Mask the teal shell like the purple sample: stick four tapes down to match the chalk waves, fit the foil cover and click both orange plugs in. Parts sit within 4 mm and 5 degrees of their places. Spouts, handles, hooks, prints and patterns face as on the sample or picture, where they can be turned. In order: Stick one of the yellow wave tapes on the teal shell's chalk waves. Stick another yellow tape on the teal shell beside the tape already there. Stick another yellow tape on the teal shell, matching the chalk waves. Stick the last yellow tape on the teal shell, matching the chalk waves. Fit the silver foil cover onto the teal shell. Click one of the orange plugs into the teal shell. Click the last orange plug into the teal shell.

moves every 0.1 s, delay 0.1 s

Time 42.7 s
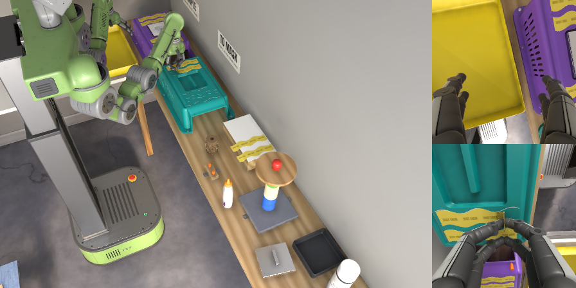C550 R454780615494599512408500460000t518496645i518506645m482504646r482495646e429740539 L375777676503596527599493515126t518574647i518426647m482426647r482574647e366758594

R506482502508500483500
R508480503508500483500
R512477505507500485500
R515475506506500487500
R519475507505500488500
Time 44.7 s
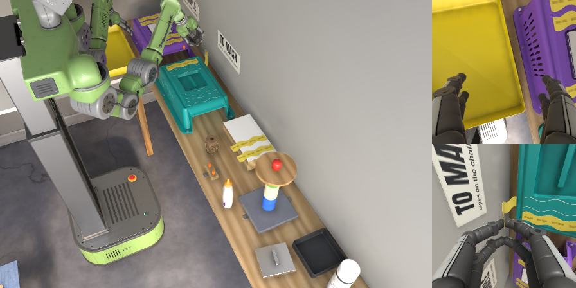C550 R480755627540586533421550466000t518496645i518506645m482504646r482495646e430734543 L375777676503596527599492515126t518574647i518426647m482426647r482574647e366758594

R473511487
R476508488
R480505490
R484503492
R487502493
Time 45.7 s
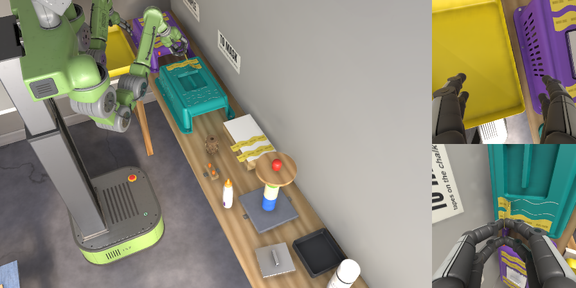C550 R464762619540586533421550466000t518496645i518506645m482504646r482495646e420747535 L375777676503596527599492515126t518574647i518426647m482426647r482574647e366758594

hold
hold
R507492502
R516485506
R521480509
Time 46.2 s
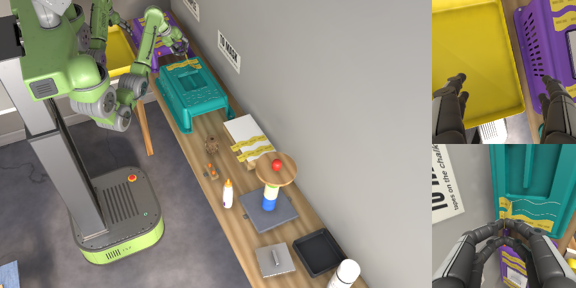C550 R466760620540586533421550466000t518496645i518506645m482504646r482495646e420746535 L375777676503596527599492515126t518574647i518426647m482426647r482574647e366758594

R521480509
R521479508
R522479508
R521481508
R521484508
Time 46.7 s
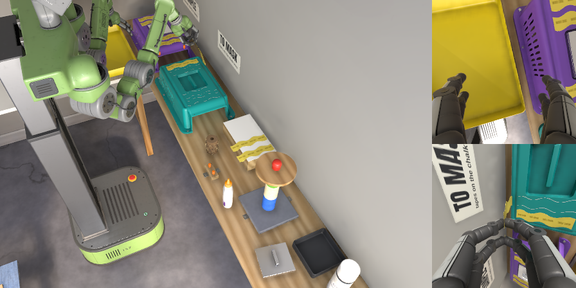C550 R477751625540586532420550465000t518496645i518506645m482504646r482495646e427735541 L375777676503596527599492515126t518574647i518426647m482426647r482574647e366758594

R521489508
R519495507
R509507503
R498518498
R485521492
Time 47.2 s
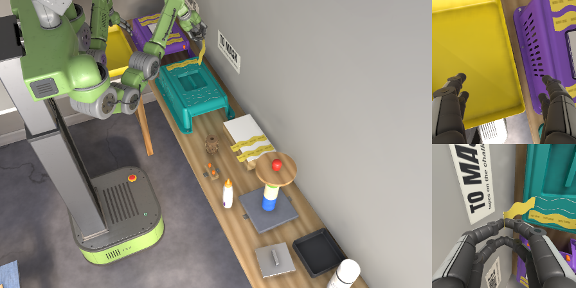C550 R486750629540586532420550465000t518496645i518506645m482504646r482495646e433728545 L375777676503596527599492515126t518574647i518426647m482426647r482574647e366758594

R477516488
R473513487
R474512487
R477510488
R480507490
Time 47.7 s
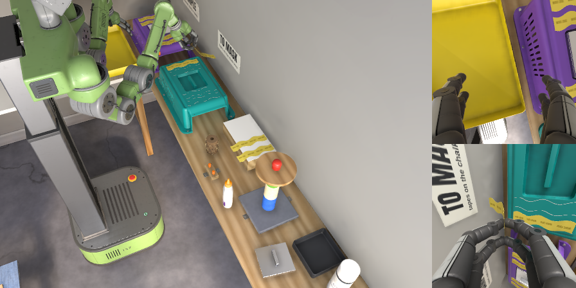C550 R473758623540586533421550466000t518496645i518506645m482504646r482495646e425742539 L375777676503596527599492515126t518574647i518426647m482426647r482574647e366758594

R484503492
R487502493
R489501494
R490502495
R493505496
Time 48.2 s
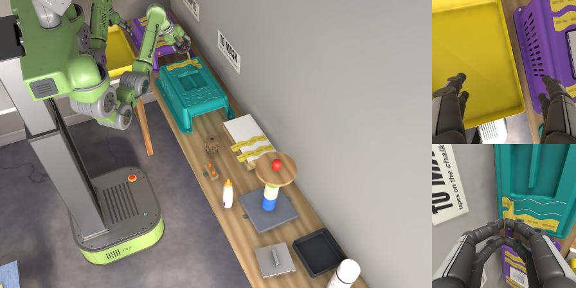C550 R467760621540586533421550466000t518496645i518506645m482504646r482495646e422745537 L375777676503596527599492515126t518574647i518426647m482426647r482574647e366758594

R496507497
R498505498
R499502498
hold
hold
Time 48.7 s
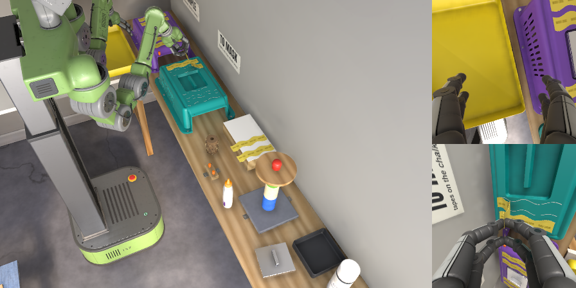C550 R465762620540586533421550466000t518496645i518506645m482504646r482495646e420747536 L375777676503596527599492515126t518574647i518426647m482426647r482574647e366758594

R496503497499500502500
R493508495498500504500
R492514495497500506500
R492516495497500508500
R491518495496500511500
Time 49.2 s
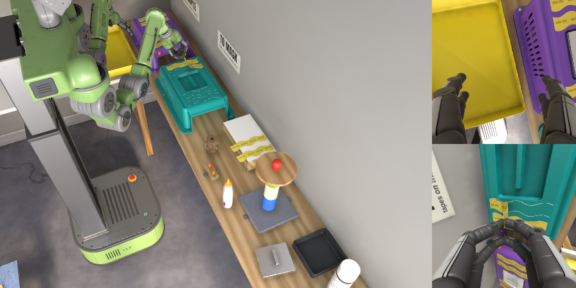C550 R462767619534589530417544464000t518496645i518506645m482504646r482495646e420747535 L375777676503596527599492515126t518574647i518426647m482426647r482574647e366758594

R490519494494500513500
R487519493493500515500
R486518492493500516500
R489515493493500516500
R492513495493499516500
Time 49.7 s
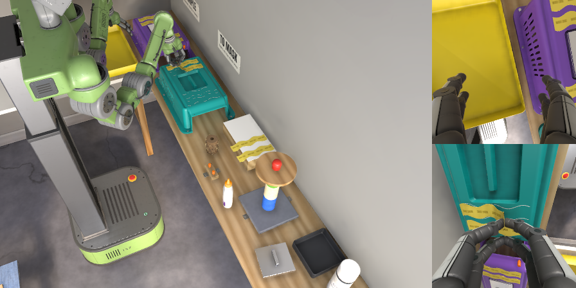C550 R456777616511597520410518461000t518496645i518506645m482504646r482495646e424746536 L375777676503596527599492515126t518574647i518426647m482426647r482574647e366758594

R494508496495500512500
R495506497496500509500
R496505497497500507500
R497504497497500507500
R499505498497500506500
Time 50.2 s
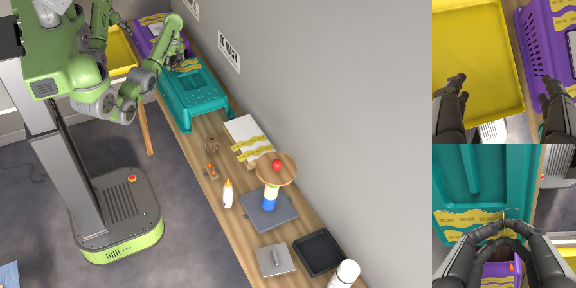C550 R453782615492599512408497460000t518496645i518505645m482504646r482495646e429742539 L375777676503596527599492515126t518574647i518426647m482426647r482574647e366758594

R500506499497500507500
R501506499498500506500
R501508499498500505500
hold
Rt501527481i500456461
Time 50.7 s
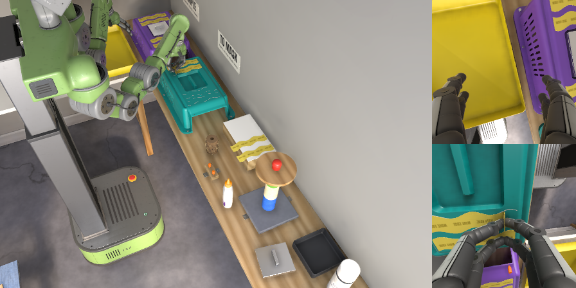C550 R453784615482598507409486460000t518497644i518507646m482504646r482495646e432738541 L375776676503596527599492515126t518574647i518426647m482426647r482574647e366758594

hold
hold
Rt499500500i500490493m500492494r500504499
Ri500510501m500510501r500501500
Ri500509499m500511501r500501500
Rt500499501i500509499m500513502
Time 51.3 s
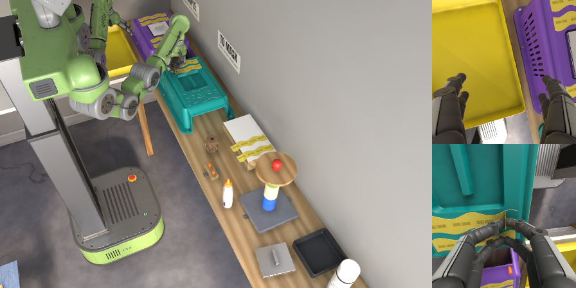C550 R453784615482598507409486460000t518498644i518510646m482507645r482495646e432738542 L375777676503596527599492515126t518574647i518426647m482426647r482574647e366758594

Ri500509499m500514502
Ri500512500m500514501
R498500498i500515501m500513500
Ri500518502m500513500
hold
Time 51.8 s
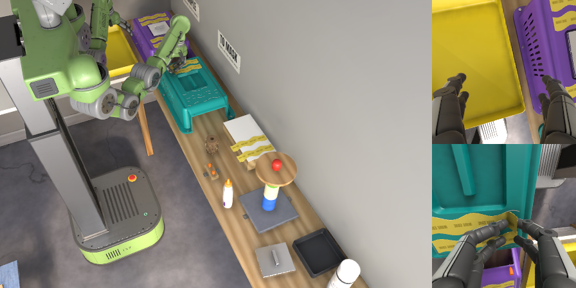C550 R454785615482598507409486460005t517500643i518521646m482527648r482496646e433739542 L375777676503596527599492515126t518574647i518426647m482426647r482574647e366758594

hold
Ri500516500m500510499
Ri500516500
Ri500512499
Ri500505499
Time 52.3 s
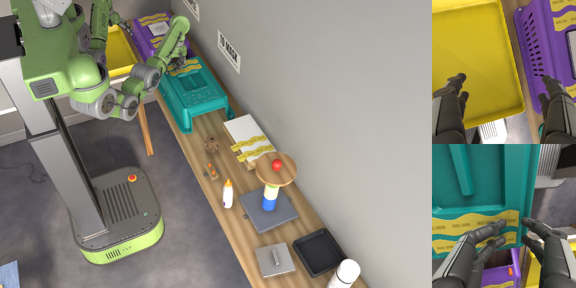C550 R453785615482598507409486460026t518497644i518540648m482542647r482496646e432739541 L375777676503596527599492515126t518574647i518426647m482426647r482574647e366758594

Ri500501499
hold
Ri500499500
R500499499t501486502i500482500m500483500r500488500
R501491500502500497500t501471502m500482500r500478501
R503482501504500493500t501468502
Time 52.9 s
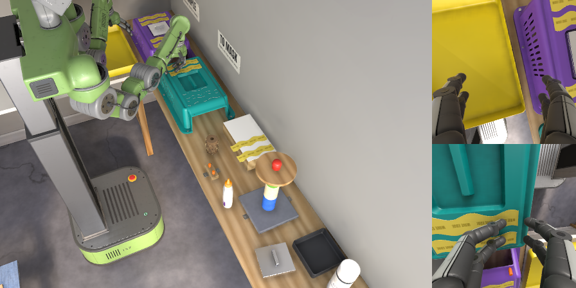C550 R453785615482598507409486460028t518491645i518535647m482536647r482490646e432739541 L375777676503596527599492515126t518574647i518426647m482426647r482574647e366758594

R510482504506500488500t500483500r500488500
R519487508507500485500t500501500
R525492510507500483500t500507500
R527493511508500482500
R526494511508500482500
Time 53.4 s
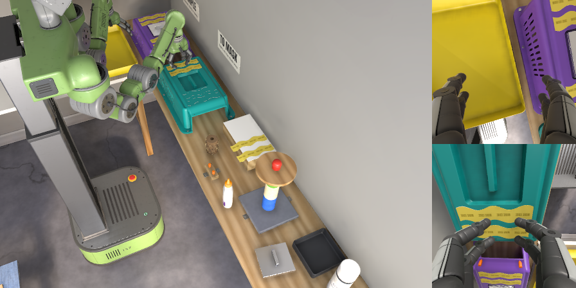C550 R461778618503599516409509460039t519472646i518526647m482527647r482474646e430740541 L375777676503596527599492515126t518574647i518426647m482426647r482574647e366758594

R526494511508500482500
R529495513508500483500
R531498514508500484500
R533504514506500488500
R532510513504500494500
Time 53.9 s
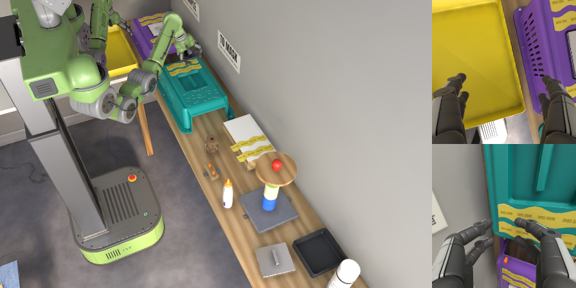C550 R477776625532590529416541463037t519474646i518526647m482526647r482474646e429745540 L375777676503596527599492515126t518574647i518426647m482426647r482574647e366758594

R521515508
R508516502501500499500
R496512496
R490504494
R482501491
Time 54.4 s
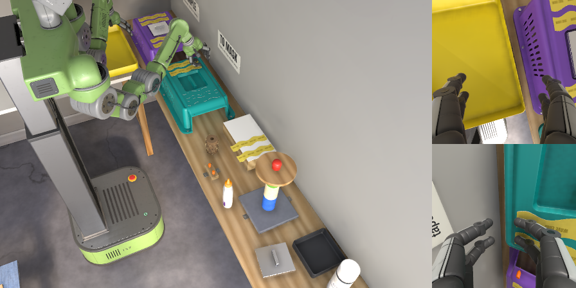C550 R486782629537588531419547464034t519474646i518524646m482526647r482474646e431746541 L375777676503596527599492515126t518574647i518426647m482426647r482574647e366758594

R476501488i500504501
R472501486
R472500486i500505501
R471500486i500506501
R472500486i500506501
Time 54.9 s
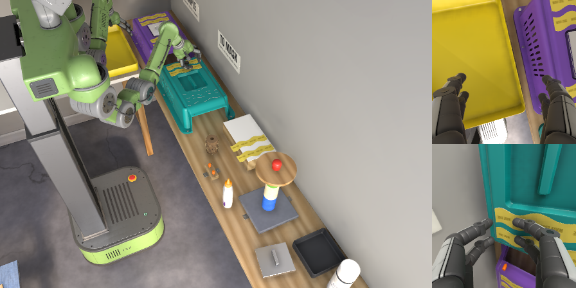C550 R474783624537587532419547465033t519474646i518523646m482526647r482474646e425754536 L375777676503596527599492515126t518574647i518426647m482426647r482574647e366758594

R472501486i500506501
R472501486i500506502
R471501487i500507502
R472501487
R475501488i500508502
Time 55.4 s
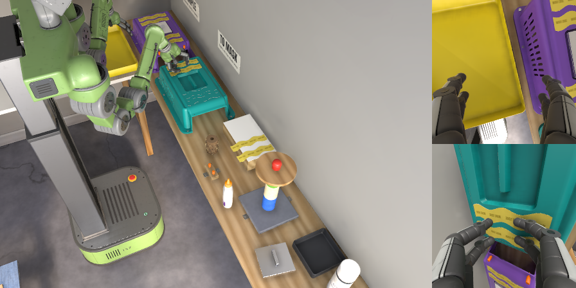C550 R460782618537587532419547465034t519474646i518524646m482526647r482474646e417760530 L375777676503596527599492515126t518574647i518426647m482426647r482574647e366758594

R480501490
R489501494i500508502
Ri500509502
R498502499
Ri500509502
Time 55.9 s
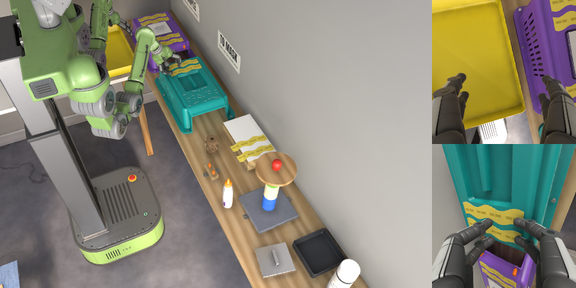C550 R452782614537587532419547465035t519474646i518524646m482526647r482474646e413762527 L375777676503596527599492515126t518574647i518426647m482426647r482574647e366758594

R498500499t500498500i500512502m500502500r500497500
R497490498500500500500t500492500i500519501m500508500r500492500
R497479495t500489500i500525500m500511500r500488500
R504476484i500517499
R514480471i500500499
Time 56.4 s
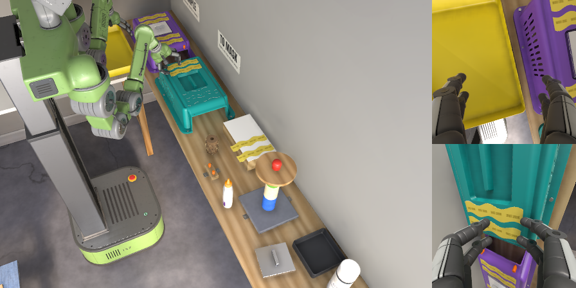C550 R451778614537587532419547464058t519467646i518541648m482533647r482467646e413760527 L375777676503596527599492515126t518574647i518426647m482426647r482574647e366758594

R523489460i500493500
R530496455499501501500i500492500
R532501452499500502500
R533502452499500502500
R532502452498500502500
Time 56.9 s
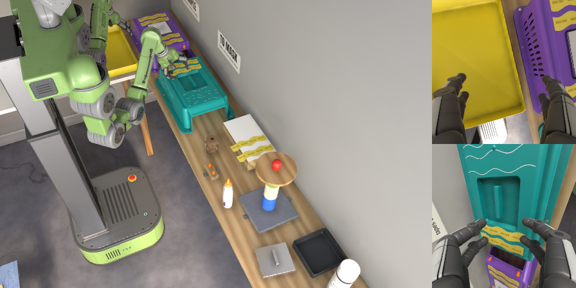C550 R462773594536588532419546464061t519462646i518539647m482537647r482462646e417763516 L375777676503596527599492515126t518574647i518426647m482426647r482574647e366758594

R532502452e508502474
R532502452499501502500e507500474 Le500501500
R532501452499501502500
R532502452
R532502453498500501500
